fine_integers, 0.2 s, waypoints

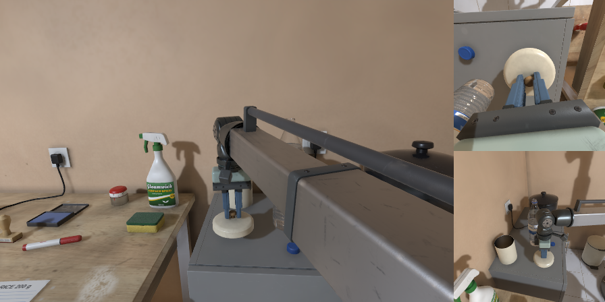R 392 817 78, 0 0 -100, -80 60 0, 20. Camera 43 394 375, 61 76 -23, 77 -63 -4
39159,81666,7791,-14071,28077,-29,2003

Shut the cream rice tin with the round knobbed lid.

42563,84985,17440,-13941,28138,-20,0
